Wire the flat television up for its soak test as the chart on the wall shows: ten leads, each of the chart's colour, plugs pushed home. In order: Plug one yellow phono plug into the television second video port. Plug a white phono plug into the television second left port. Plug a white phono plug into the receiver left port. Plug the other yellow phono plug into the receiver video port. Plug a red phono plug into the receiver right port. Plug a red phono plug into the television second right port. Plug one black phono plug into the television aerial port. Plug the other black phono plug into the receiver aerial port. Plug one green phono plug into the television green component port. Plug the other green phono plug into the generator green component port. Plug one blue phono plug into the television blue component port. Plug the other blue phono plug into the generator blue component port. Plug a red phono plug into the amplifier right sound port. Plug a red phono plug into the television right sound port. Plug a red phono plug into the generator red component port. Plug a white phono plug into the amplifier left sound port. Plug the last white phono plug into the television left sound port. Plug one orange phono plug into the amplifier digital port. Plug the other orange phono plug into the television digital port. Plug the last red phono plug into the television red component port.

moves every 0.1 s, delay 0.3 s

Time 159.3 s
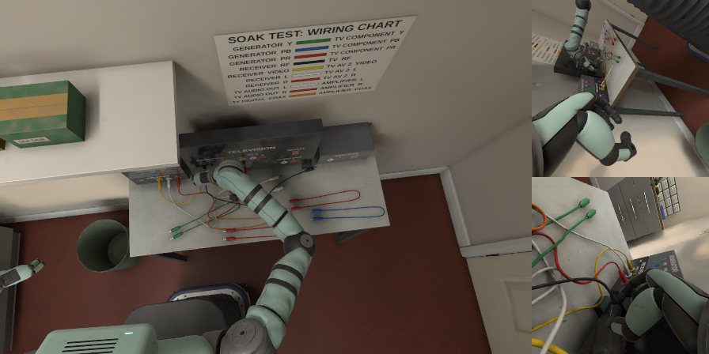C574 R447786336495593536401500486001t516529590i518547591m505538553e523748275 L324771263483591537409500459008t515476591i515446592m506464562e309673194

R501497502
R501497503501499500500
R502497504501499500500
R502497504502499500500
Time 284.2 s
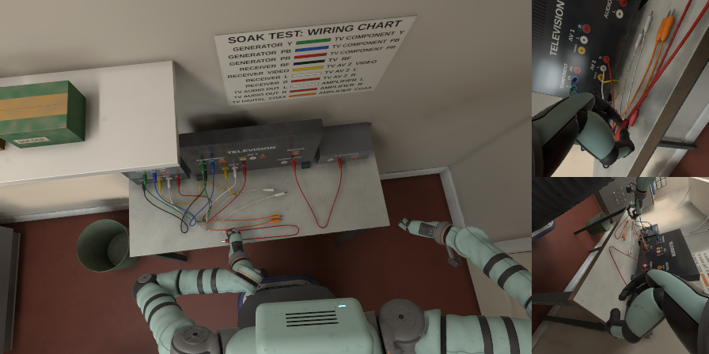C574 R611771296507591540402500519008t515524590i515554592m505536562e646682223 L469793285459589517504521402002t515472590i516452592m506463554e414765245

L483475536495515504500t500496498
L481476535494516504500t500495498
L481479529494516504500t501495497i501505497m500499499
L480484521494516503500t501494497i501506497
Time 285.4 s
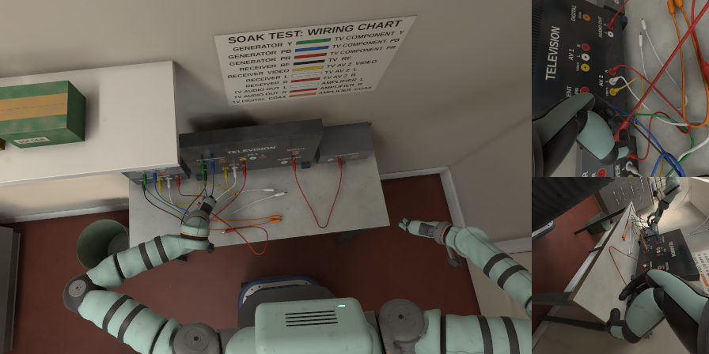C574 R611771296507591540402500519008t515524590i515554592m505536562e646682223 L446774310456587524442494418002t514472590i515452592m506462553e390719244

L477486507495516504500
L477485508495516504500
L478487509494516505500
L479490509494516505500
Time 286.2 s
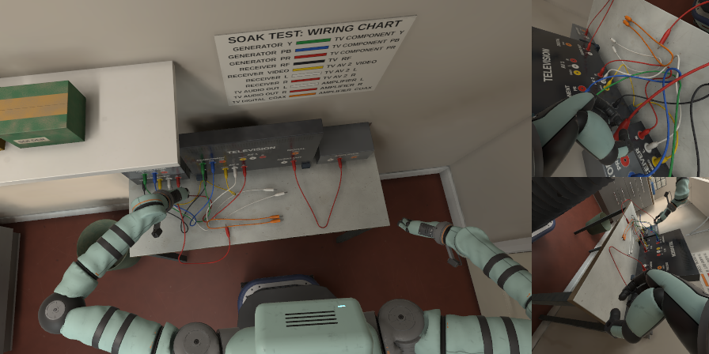C574 R611771296507591540402500519008t515524590i515554592m505536562e646682223 L426765317459586530413473459002t514471590i515452592m506462553e387703236

L487518511496513504500
L487519513497509503500
L490515514498505502500e507510517
L493509513
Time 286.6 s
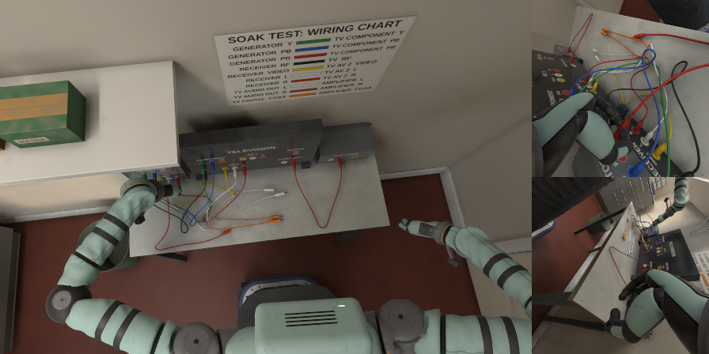C574 R611771296507591540402500519008t515524590i515554592m505536562e646682223 L419770323461586532408464483002t514471590i515452592m506462553e388707240

L497503508
Lt501493496i502507496
L500498499t501495498i501505498
Lt501496498i501504498
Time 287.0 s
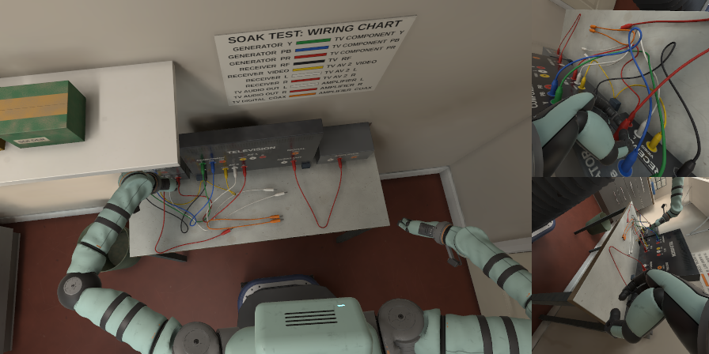C574 R611771296507591540402500519008t515524590i515554592m505536562e646682223 L415776329462586532408462491002t514471590i515452592m506462553e391711247

Lm500501501
Lt500496498
L500500500
L500501502
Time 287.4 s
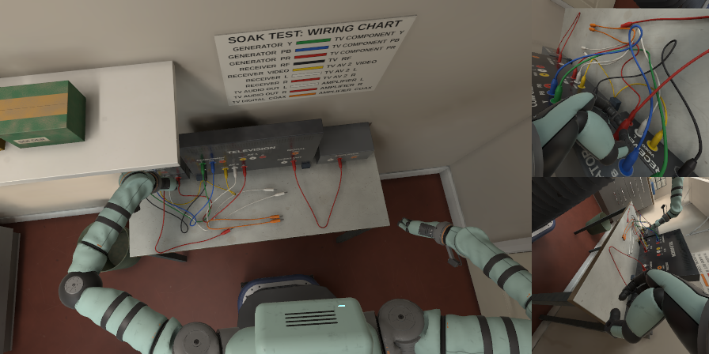C574 R611771295507591540402500519008t515524590i515554592m505536562e646682223 L415776329461586533408462490002t514471590i516452592m506462553e391712247

L499500503501501499500
L499499504
L499499504500500500500
L500498504
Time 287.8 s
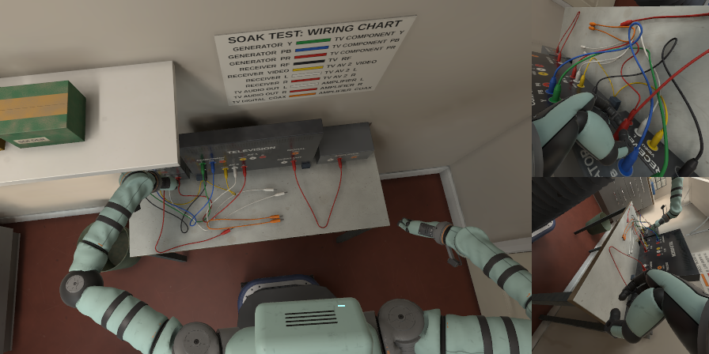C574 R611771296507591540402500519008t515524590i515554592m505536562e646682223 L415777330461586533408462491002t514472590i516452592m506463554e391712248

Lt501495498i501505498
Lt501494497
Lt501493497i501507497m500500499
Lt500492496
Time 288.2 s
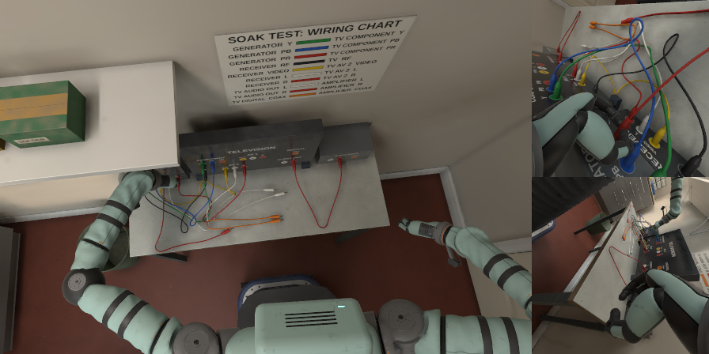C574 R611771295507591540402500519008t515524590i515554592m505536562e646682223 L415777332462586533408463491002t515472590i516452592m506463554e392713249

Lt500491496i501509496
L500497497
L501496495m500499500
L502496493t501492496i500507496
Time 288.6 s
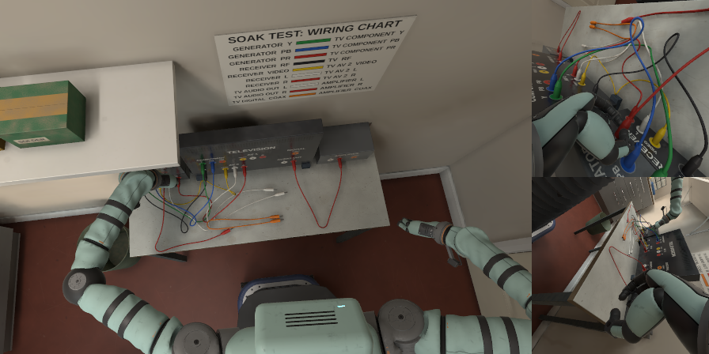C574 R611771295507591540402500519008t515524590i515554592m505536562e646682223 L415777332462586533408463491002t515472590i516452592m506463553e392713249

L502496493t501495497i499504497
Lt502496498i500504498
hold
L500499499t501496498m500501501
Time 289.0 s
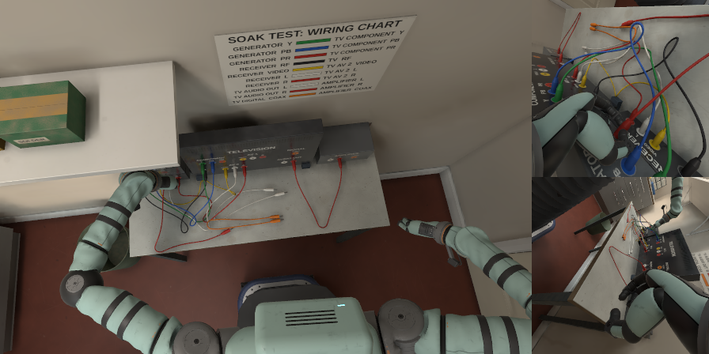C574 R611771296507591540402500519008t515524590i515554592m505536562e646682223 L416776330462586533408463491002t514471590i515452593m506462553e391712247

hold
L499499499
L498501500
L497502502
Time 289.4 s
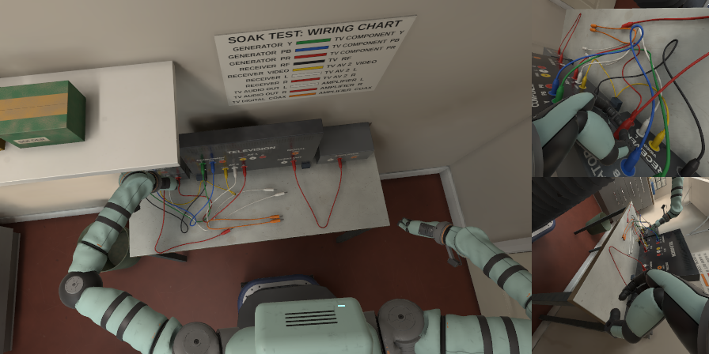C574 R611771296507591540402500519008t515524590i515554592m505536562e646682223 L416776329462586533408463491002t514472590i516452593m506462553e391712247

L498501504
L499500504
L500499504
L500498504
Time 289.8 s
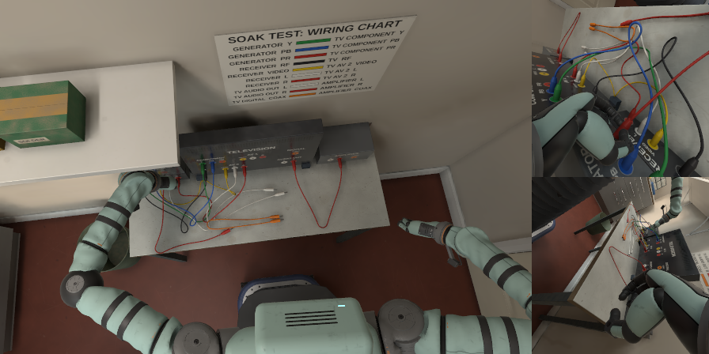C574 R611771296507591540402500519008t515524590i515554592m505536562e646682223 L415777330462586533408463491002t514472590i516452593m506463554e391713248

hold
hold
Lt500494498i501505497
Lt500493497i501506496
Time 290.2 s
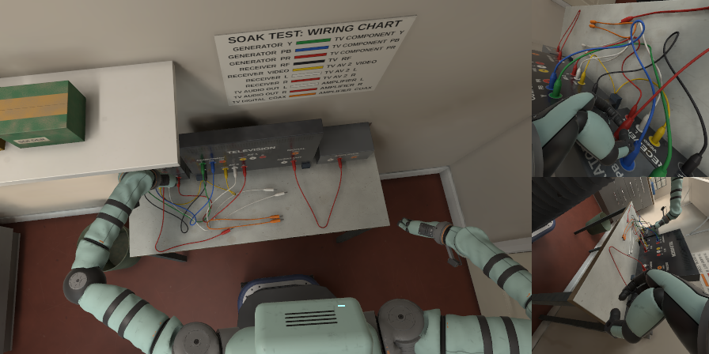C574 R611771295507591540402500519008t515524590i515554592m505536562e646682223 L415777332462586533408463491002t515472590i516452593m506463554e392714250

L500497500t501489494i502511493
L501496501t502483490i503516489
L502495502t503478486i505520485
L502495502m500499499
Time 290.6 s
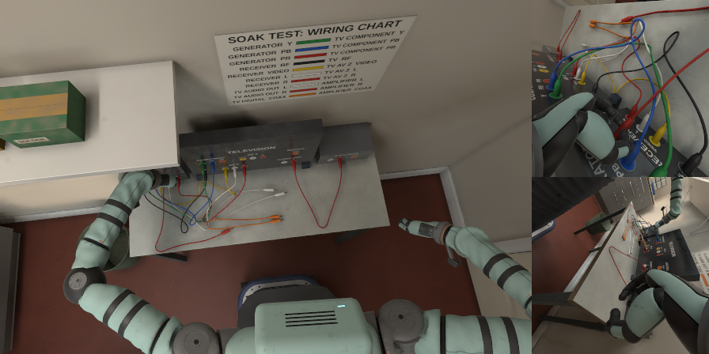C574 R611771296507591540402500519008t515524590i515554592m505536562e646682223 L415777332462586533408463491002t515472590i516452592m506463554e392714250

L501496503t503478485i505521484
L500496503500501500500
L499497503500502500500
L499498502501502500500
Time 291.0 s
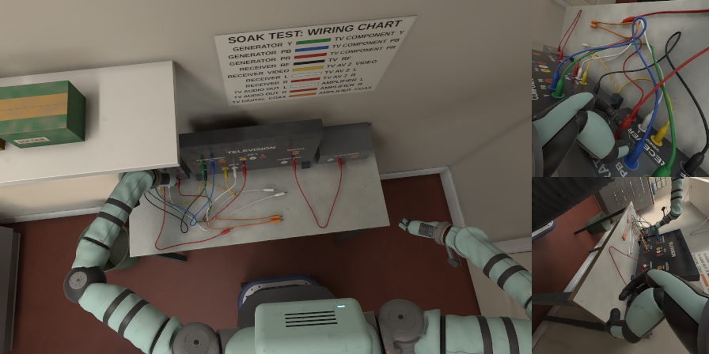C574 R611771295507591540402500519008t515524590i515554592m505536562e646682223 L415776333462586533408463491001t515471590i515452593m506462553e392713250

L499497504
L499498505501501500500
L498498506501501500500
L498498507501501500500
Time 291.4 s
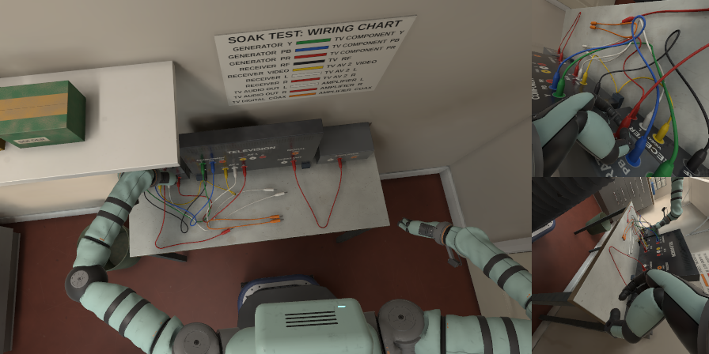C574 R611771295507591540402500519008t515524590i515554592m505536562e646682223 L415776334463586534407463493001t516471590i516452593m506462553e393714251

L498498508501501500500
L498497508501501500500
L498498506t499480486i505522483
Lt500480487
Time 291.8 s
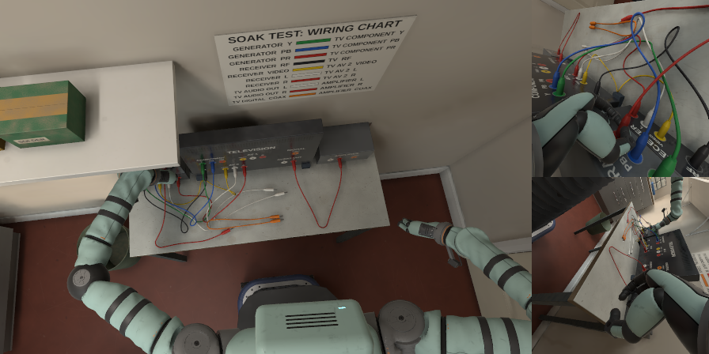C574 R611771295507591540402500519008t515524590i515554592m505536562e646682223 L415776335463586536407463495001t518470590i516452593m506462553e394715252

hold
hold
L498497501500500500500t499486492i503516490
L498497499t500497498i501504498
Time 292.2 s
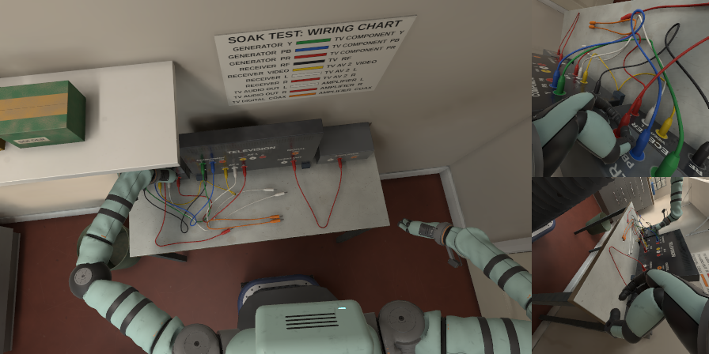C574 R611771295507591540402500519008t515524590i515554592m505536562e646682223 L415776336464586536407463496000t519470589i516452593m506462553e394715253

L499498499t500501500i500499500
R499498499500501500500 L499497499t500502500
R495499500500504500500 L502491497t500502500i500498500
R492500502500506500500e501503503 L504485496t500503500i500498500
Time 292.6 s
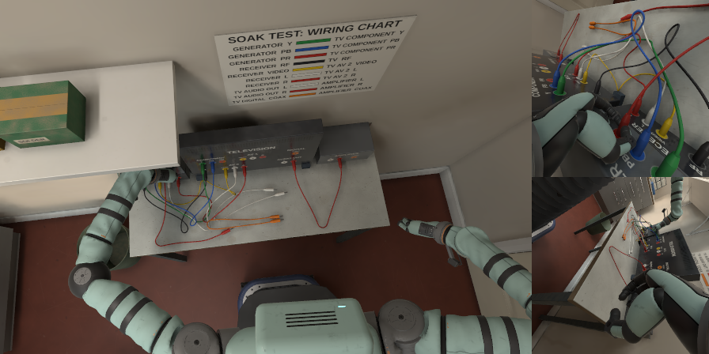C574 R611771296507591540402500519008t515524590i515554592m505536562e646682223 L415776336464586536407463496001t519470589i516451593m506462553e394715253

R494499501500505500500e502506500 L503489496t499506500i499493499m500501502
Re503508496 L501495498t497504501i499495499m500501505
Re504510495 Lt496503501
R500499499e504511495 Lm499500505
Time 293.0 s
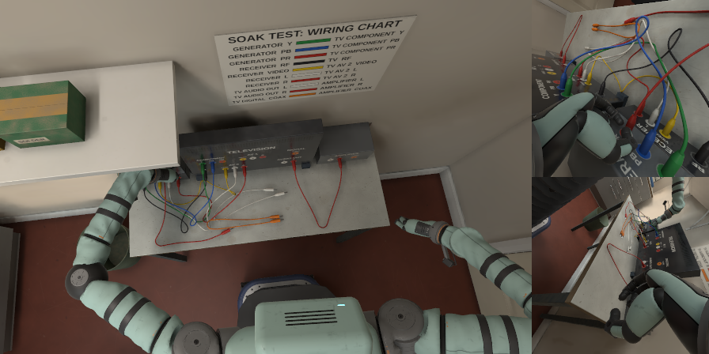C574 R609771297510592539403500525008t515524590i515554592m505536562e646682224 L416772335464586536407462496005t519473589i516449593m506462553e393713252

Re503511495 Lm499500505
Re503512494
R498499501500502499500e502509499 L501497496t499499500i500501499m500500503
R491501505500508499500 L503492485501499499500t499497499i500504498m500501500
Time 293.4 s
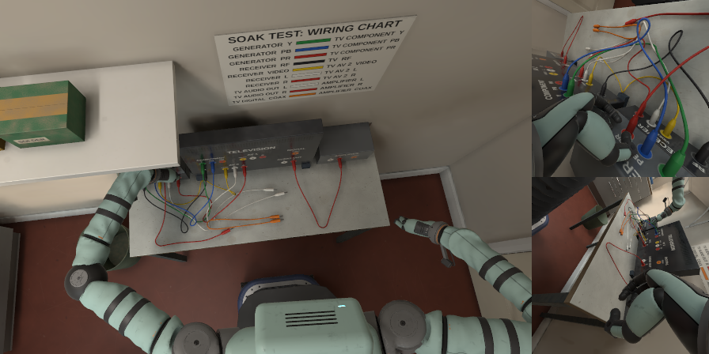C574 R609771296510591539403500526008t515524590i515554592m505536562e647686221 L416772335464586536407463496010t515476590i515444592m505463558e393712252

R482502508500512499500 L504489475501498498500t500499500i500501500m500500501
R478502507501510500500 L501492476501498497500t500498499i500502499m501500500
R479502505501507502500 L499497480500497496500t500501501i500499501m500500501
R483501506500506501500 L498498482500496496500
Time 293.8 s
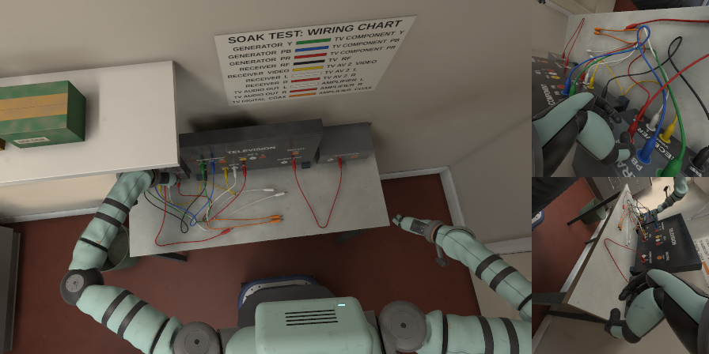C574 R607772298515591538406501534008t515524590i515554592m505536562e648689221 L417770331464586537407463494008t514475590i515446591m505464561e392711249

R485501508500506500500 L498499482501496496500
R485501508501506500500 L499499483501497496500
R478502510501507500500 L498499476501496495500
R465505516500509500500 L495500463502494494500
